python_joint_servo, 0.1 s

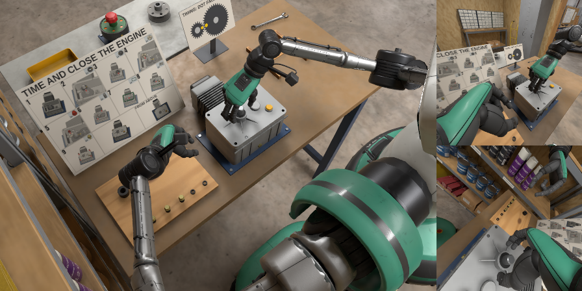R joints 48 19 -53 88 67 -79 -43, 449 23 1042, 6 -9 -99, -4 99 -10, 57, tips 15 11 124, 24 82 125, 6 83 126, -10 40 66, -21 40 59. L joints 28 84 -41 113 118 -41 0, 406 227 1120, -22 -58 -79, -94 34 1, 10, tips 15 -29 125, 15 -64 126, 7 -43 74, -10 -40 66, -21 -39 59. Torso joints 436. Base. Camera 5 471 1926, 39 -32 -87, -63 -78 0
right.servo_j([0.833, 0.336, -0.922, 1.541, 1.172, -1.379, -0.749])
right.gripper.move(0.057)
right.move_thumb(0.015, 0.011, 0.124)
right.move_index(0.024, 0.082, 0.125)
right.move_middle(0.006, 0.083, 0.126)
right.move_ring(-0.010, 0.040, 0.066)
right.move_little(-0.021, 0.040, 0.059)
left.servo_j([0.494, 1.462, -0.724, 1.975, 2.059, -0.715, 0.007])
left.gripper.move(0.010)
left.move_thumb(0.015, -0.029, 0.125)
left.move_index(0.015, -0.064, 0.126)
left.move_middle(0.007, -0.043, 0.074)
left.move_ring(-0.010, -0.040, 0.066)
left.move_little(-0.021, -0.039, 0.059)
torso.move(0.436)
base.move(0.000, 0.000, 0.000)

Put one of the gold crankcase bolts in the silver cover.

right.servo_j([0.866, 0.335, -0.904, 1.566, 1.190, -1.424, -0.718])
right.move_thumb(0.015, 0.011, 0.125)
right.move_ring(-0.010, 0.040, 0.065)
